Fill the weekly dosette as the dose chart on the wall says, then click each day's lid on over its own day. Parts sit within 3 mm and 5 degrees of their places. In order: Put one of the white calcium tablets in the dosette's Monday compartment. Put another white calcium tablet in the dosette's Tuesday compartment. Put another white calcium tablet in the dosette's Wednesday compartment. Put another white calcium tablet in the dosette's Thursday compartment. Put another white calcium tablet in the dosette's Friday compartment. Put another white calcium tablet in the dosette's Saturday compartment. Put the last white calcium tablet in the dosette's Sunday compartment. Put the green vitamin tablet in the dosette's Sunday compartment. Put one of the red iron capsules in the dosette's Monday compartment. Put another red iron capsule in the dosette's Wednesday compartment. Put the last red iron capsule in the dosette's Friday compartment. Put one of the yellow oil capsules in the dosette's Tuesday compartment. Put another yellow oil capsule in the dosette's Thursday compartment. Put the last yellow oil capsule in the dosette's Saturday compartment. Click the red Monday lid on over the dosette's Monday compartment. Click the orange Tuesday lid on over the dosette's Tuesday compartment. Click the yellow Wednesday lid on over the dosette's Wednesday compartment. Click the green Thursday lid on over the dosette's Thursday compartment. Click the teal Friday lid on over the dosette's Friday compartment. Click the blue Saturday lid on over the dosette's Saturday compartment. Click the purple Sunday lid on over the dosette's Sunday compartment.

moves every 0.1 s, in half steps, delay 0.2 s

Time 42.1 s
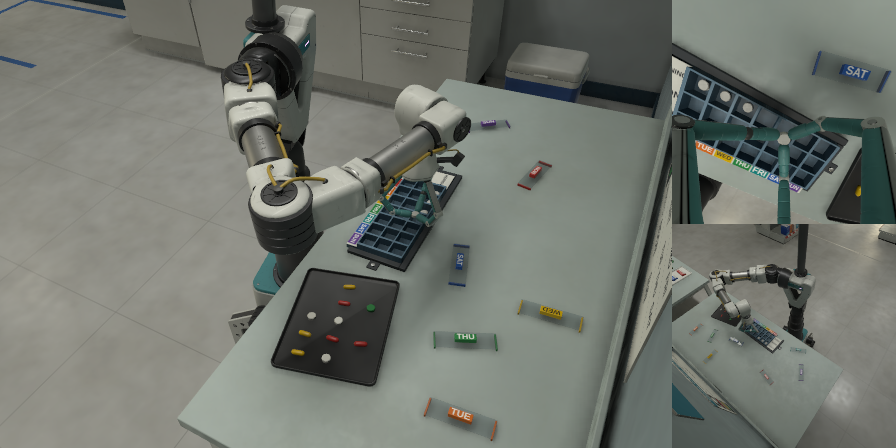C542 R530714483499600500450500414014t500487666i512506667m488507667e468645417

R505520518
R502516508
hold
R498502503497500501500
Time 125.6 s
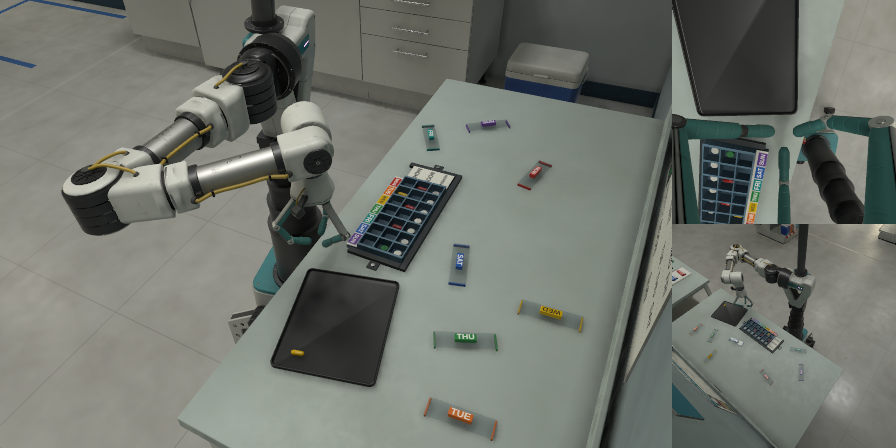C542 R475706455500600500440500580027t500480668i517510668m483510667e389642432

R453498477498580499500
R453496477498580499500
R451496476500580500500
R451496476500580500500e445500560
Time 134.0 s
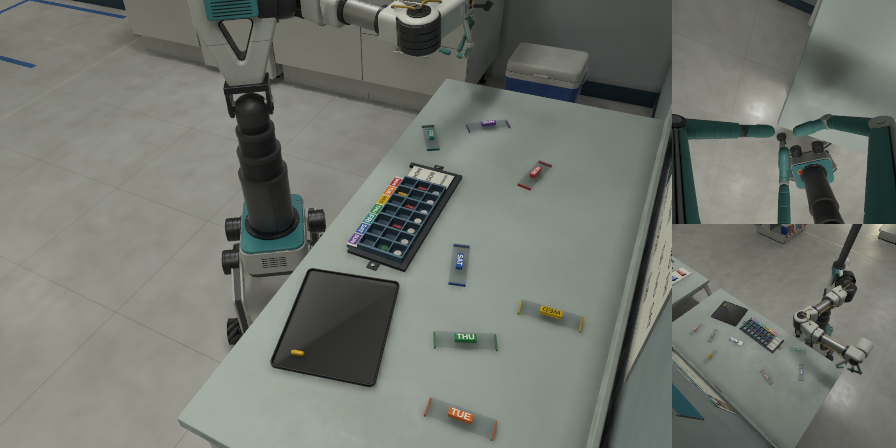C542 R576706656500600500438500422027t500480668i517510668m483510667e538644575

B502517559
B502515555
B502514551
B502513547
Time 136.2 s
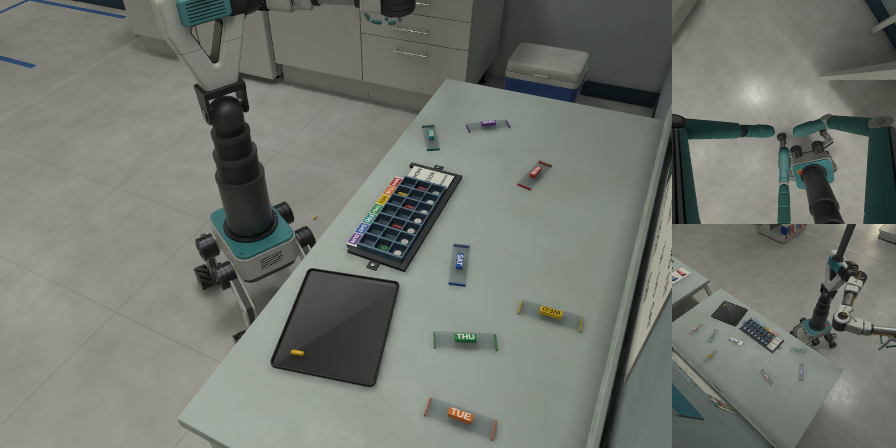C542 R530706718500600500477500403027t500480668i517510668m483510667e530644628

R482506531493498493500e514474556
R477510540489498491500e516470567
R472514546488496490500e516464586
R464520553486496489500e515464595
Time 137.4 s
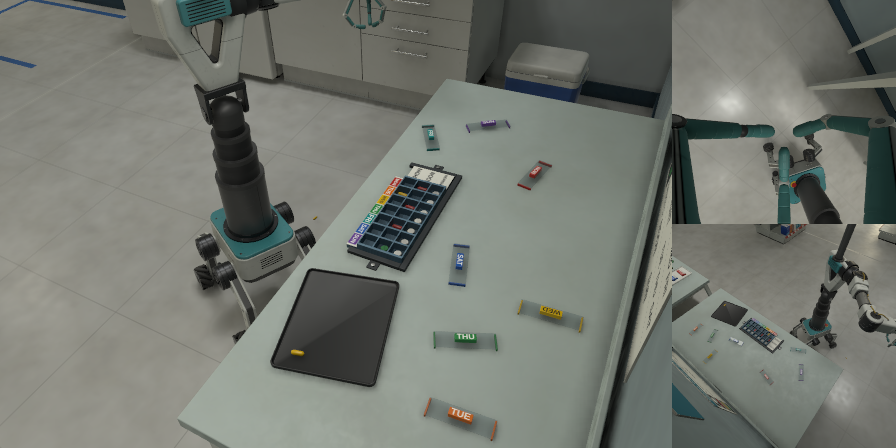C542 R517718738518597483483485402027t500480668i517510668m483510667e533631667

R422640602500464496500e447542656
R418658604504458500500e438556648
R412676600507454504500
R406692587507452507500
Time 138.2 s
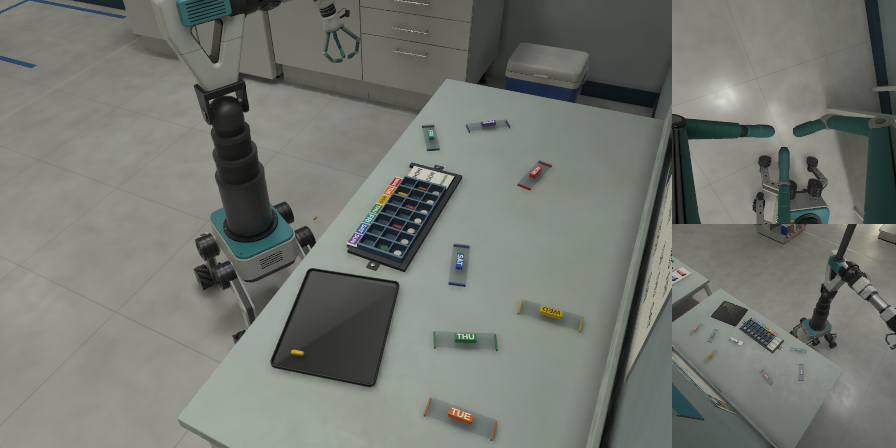C542 R491769769526596491524484404027t500480668i517510668m483510667e514652717

R396716466504458519500e430644524
R401710443503462521500e433642504
R406698428501464520500e437636490
R413684413502468518500e441630476
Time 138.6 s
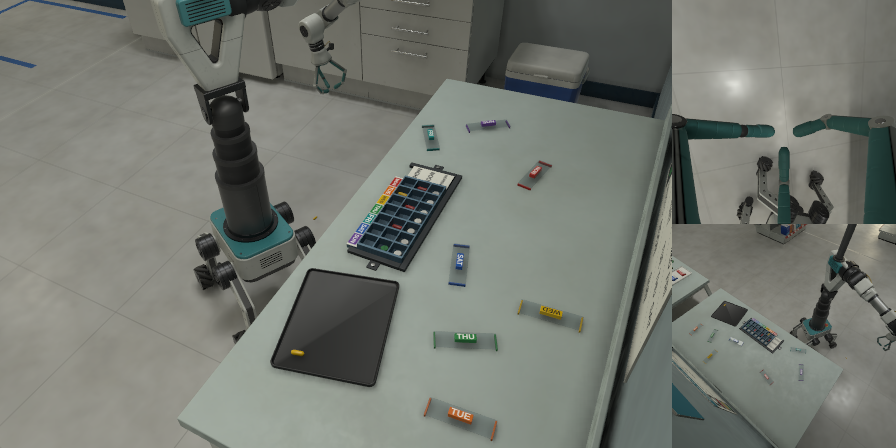C542 R476800771520598496544488411027t500480668i517510668m483510667e505668723

R421668404501472517500e445622467
R432648399502476516500e452610460
R442630398500480514500e459596457
R450610404501482513500e465584454
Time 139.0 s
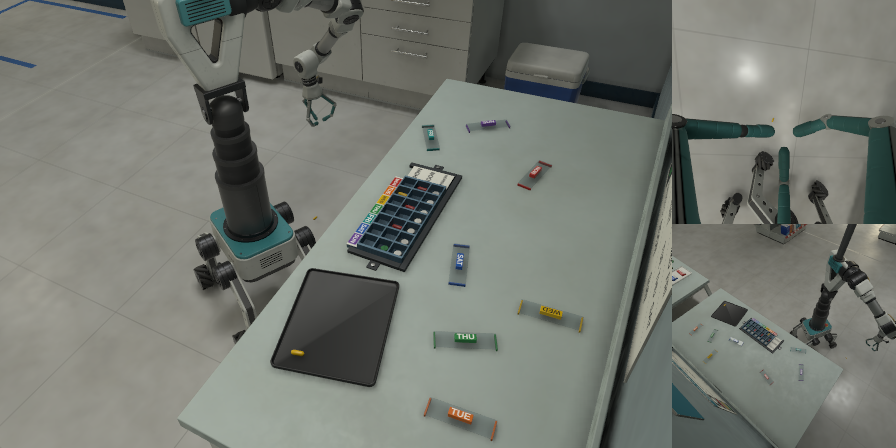C542 R460833757509600499562494422027t500480668i517510668m483510667e493692719

R459590412500486512500
R466570423501488510500
R474552440
R482534458501494506500
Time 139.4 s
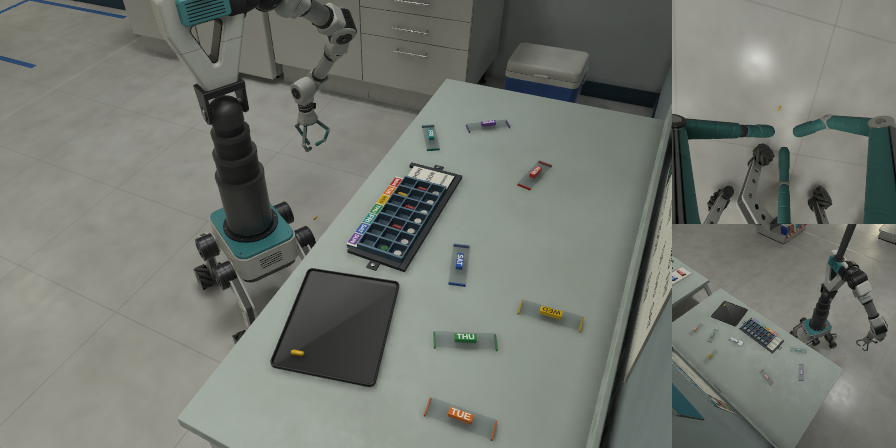C542 R452849744503600500569497427027t500480668i517510668m483510667e489701714

R489518474
hold
hold
R499498497
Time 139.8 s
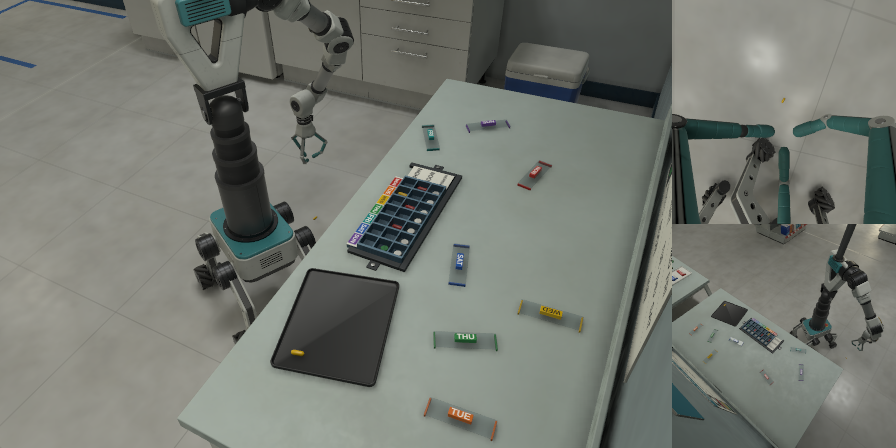C542 R449856737500600500572500430027t500480668i517510668m483510667e487706711

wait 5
R499496497
hold
hold
hold
R501502498
R502512497e500520496
R502526494498500499500e500534496
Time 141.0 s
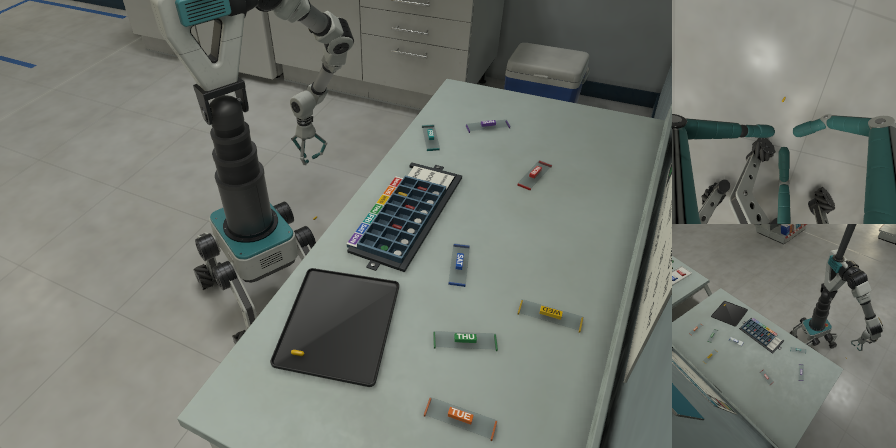C542 R449857736500600500572500430027t500480668i517510668m483510667e487707711

R502538494e504546498
R502550494e502556501
R500560496e499562502
R502568494e494568501
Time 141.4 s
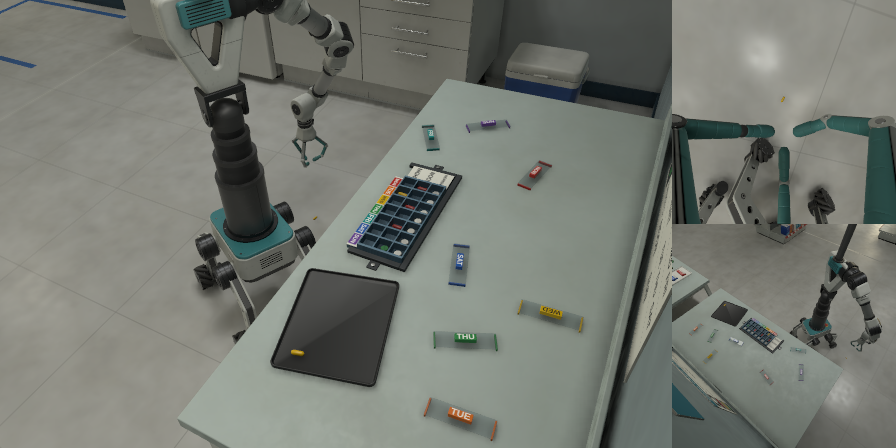C542 R449861736500600499572499430027t500480668i517510668m483510667e487712710

R500564496e495566504
R502560497501500498500e497562505
R502556497e500558507
R500556496e500560507
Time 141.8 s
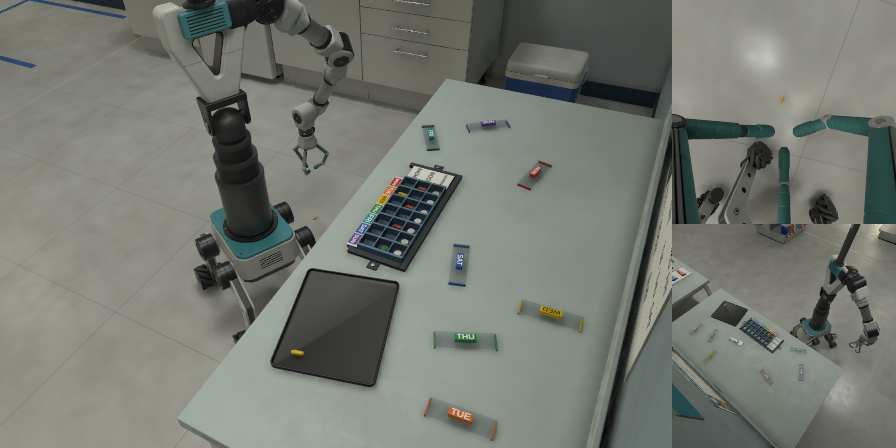C542 R449872735500600499572499430027t500480668i517510668m483510667e487722711

R500556496500500500500e500560507
R499554497e499558509
R502552497e501556510
R501552498e501554510
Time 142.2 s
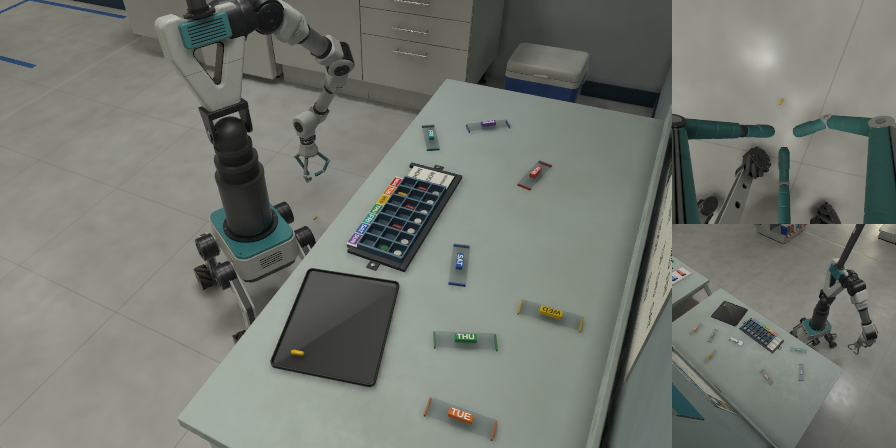C542 R450880734501600499572499430027t500480668i517510668m483510667e487729712

R501550498e501554510
R499550497500500500500e501554510
R499552497e499558509
R499554497e499558509
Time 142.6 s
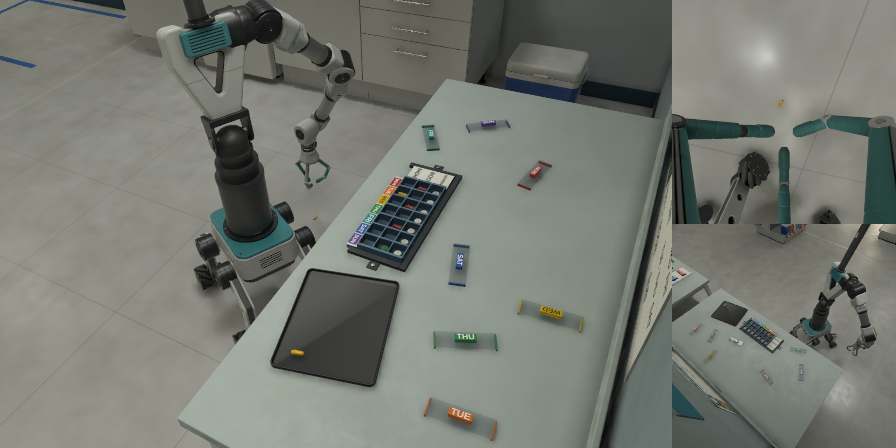C542 R450888734500600499572499430027t500480668i517510668m483510667e487737713

R499552497e501556510
R501552498e501556510
R501552498e499558509
R498550499e499556509
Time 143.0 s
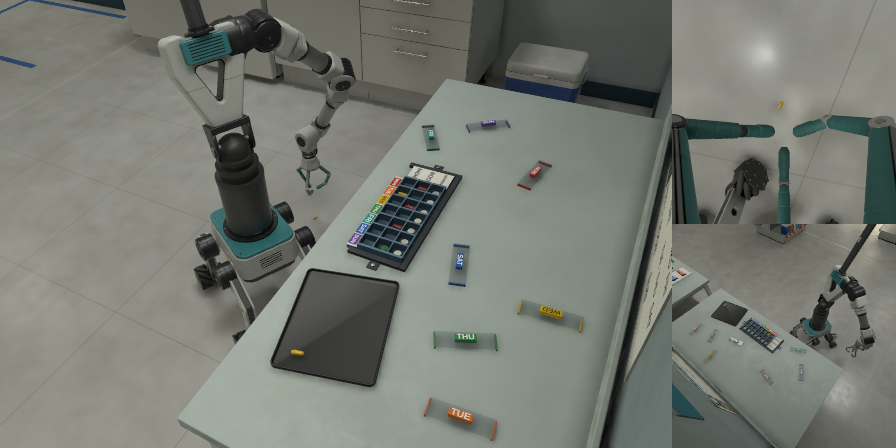C542 R450897734501600498572498430027t500480668i517510668m483510667e488745715

R498550499e499556509
R500552500e499556509
R497552501e499558509
R499554502e499558509
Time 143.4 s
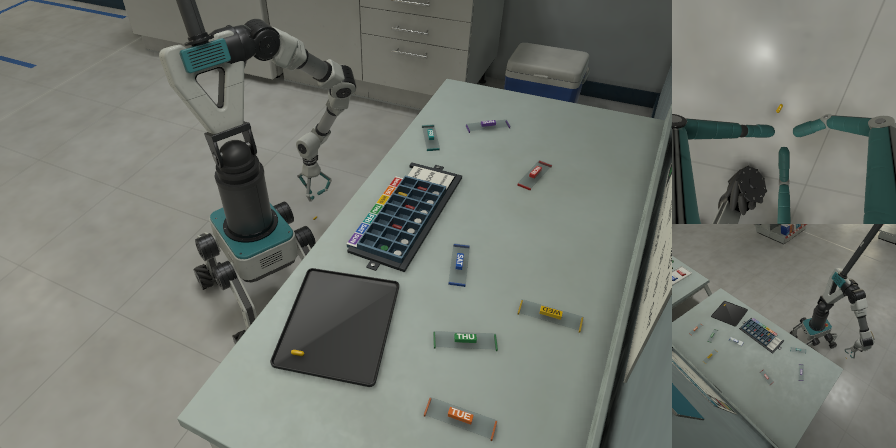C542 R450906734501600498572498430027t500480668i517510668m483510667e488756717

R498554503e498560506
R496552502e498560506
R495546504502500501500e501556506
R496538507e504548505
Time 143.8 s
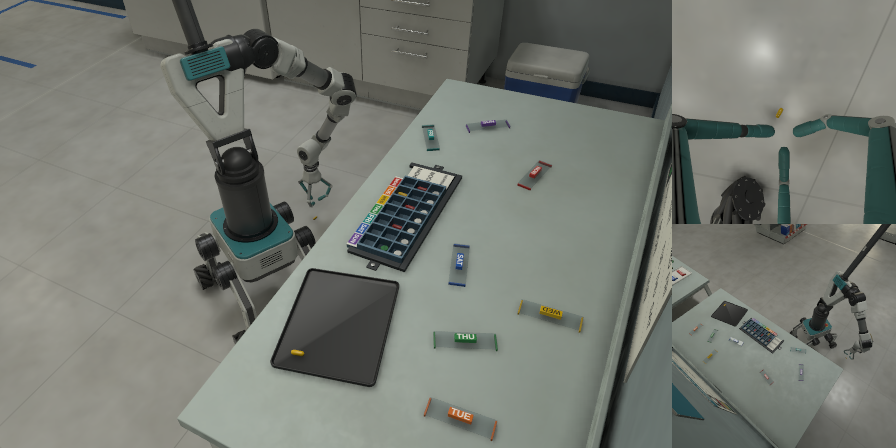C542 R450914734501600498572498430027t500480668i517510668m483510667e488762718

R496526507e504536500
R496512507504500500500
R497504505
hold
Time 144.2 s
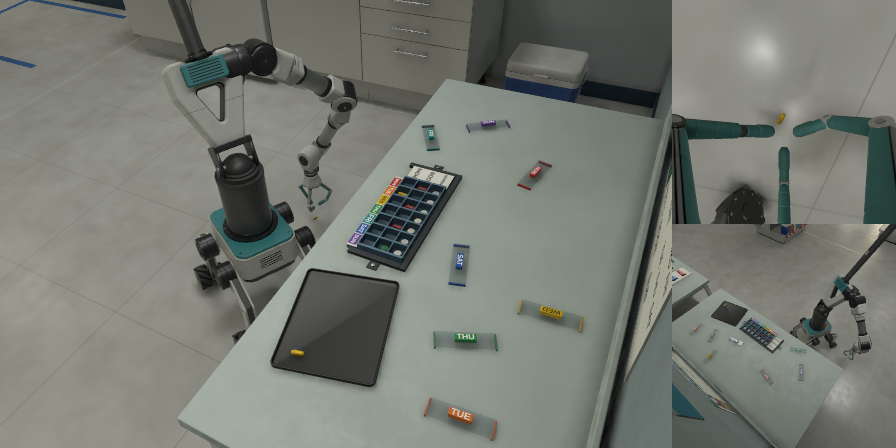C542 R449921735500600499572499430027t500480668i517510668m483510667e489769719

R500500500500500500500
hold
R499498497
hold
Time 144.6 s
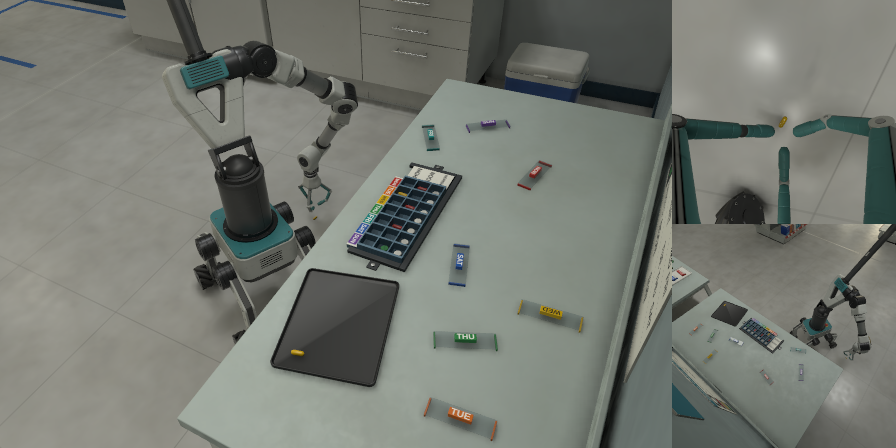C542 R449922736500600500572500430027t500480668i517510668m483510667e489771718

R499500497
R499516497
R500536496
R500558493500498500500
R498570492
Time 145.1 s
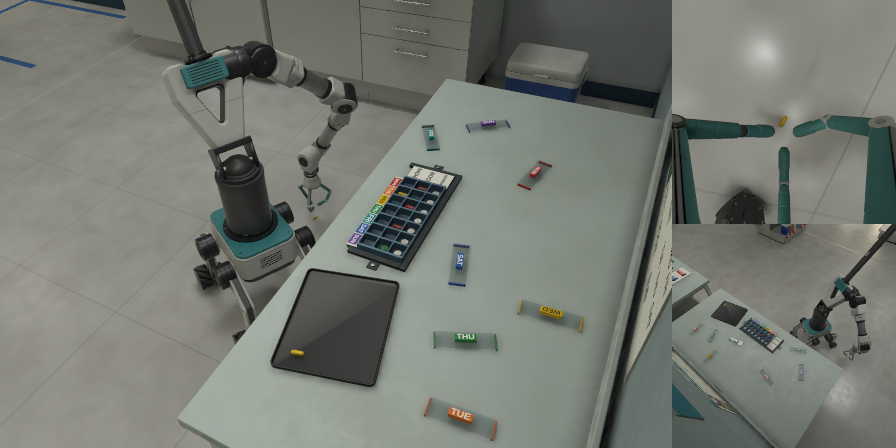C542 R449923736500600500572500430027t500480668i517510668m483510667e488772718

R498566492501496498500
R500552493
R500530496
R500514496
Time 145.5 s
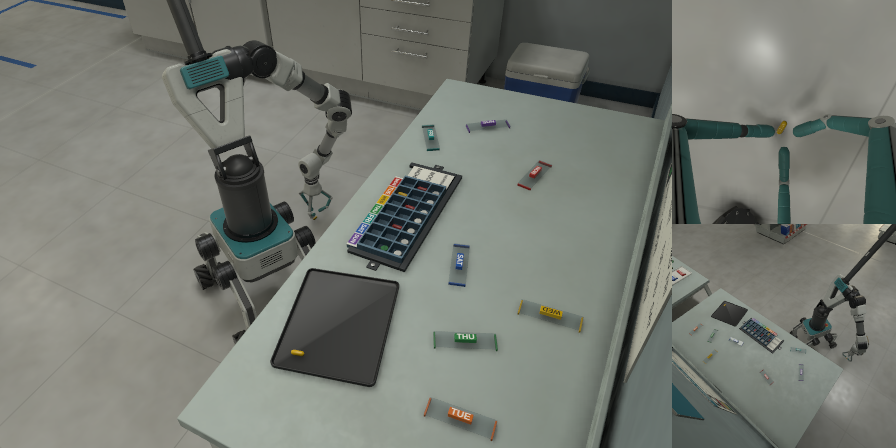C542 R449932735500600499572500431027t500480668i517510668m483510667e483778716

R498504499502500501500
hold
hold
hold
